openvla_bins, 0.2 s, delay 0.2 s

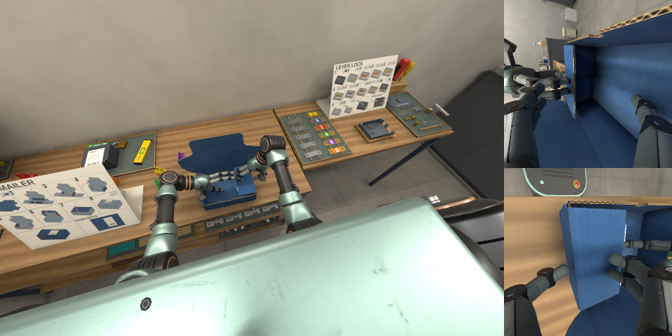R -16 47 771, -39 55 74, -90 -3 -44, 54, tips 0 -34 136, 12 37 142, -12 36 141. L -115 68 761, 87 5 49, -44 54 72, 126, tips 0 74 145, 12 -71 147, -12 -71 147. Base. Camera 770, 0 -51 -86

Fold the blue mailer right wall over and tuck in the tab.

128 128 128 128 128 128 122 128 128 128 128 128 127 128 128 128 128 128 128 128 128 128 255 128 127 129 128 128 128 128 128 128 128 128 128
